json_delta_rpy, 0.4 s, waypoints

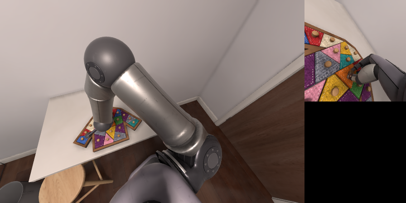R 455 -10 36, 0 0 -100, 97 -24 0, 3, tips 13 28 105, 13 50 106, 6 38 56, -8 35 50. Base. Head -40 55. Camera 106 -47 601, 43 -36 -82, -64 -77 0

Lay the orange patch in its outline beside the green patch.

{"arm": {"position": {"x": -0.3, "y": 0.3, "z": -6.5}, "grip": 0.00, "thumb": {"thumb_x": 0.7, "thumb_y": 7.7, "thumb_z": -2.0}, "index": {"index_x": 1.0, "index_y": -7.5, "index_z": -2.2}, "middle": {"middle_x": 0.0, "middle_y": -0.1, "middle_z": -0.2}, "ring": {"ring_x": 0.0, "ring_y": 0.1, "ring_z": 0.0}}, "head": {"pan": 0.1, "tilt": 0.0}}
